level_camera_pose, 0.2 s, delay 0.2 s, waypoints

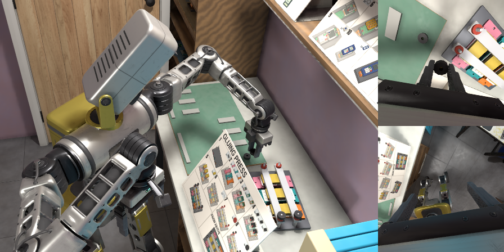R -71 792 581, 0 100 0, -60 0 -80, 110. L 308 1093 1108, -1 100 0, 49 0 -87, 29. Base. Camera 1211, 3 66 75, 100 -5 0
R482698395500600500440500420110 L577773527499600500549500413029 B500500500

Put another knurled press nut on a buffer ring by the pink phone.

L588778522500600500527500404019
